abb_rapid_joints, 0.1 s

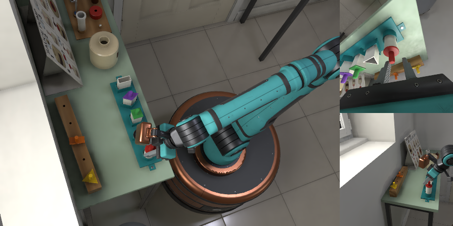R joints 16 -27 128 -17 52 34, 454 -164 117, 38 -35 -86, 67 74 0, 33. Camera 823 25 1401, -37 -17 -91, -70 69 16
MoveAbsJ [15.5,-26.6,127.9,-17.4,52.0,34.3], vmax, fine, tool0;
g_MoveTo 32.7;

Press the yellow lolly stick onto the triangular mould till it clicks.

MoveAbsJ [17.1,-20.7,123.1,-13.9,50.0,27.2], vmax, fine, tool0;
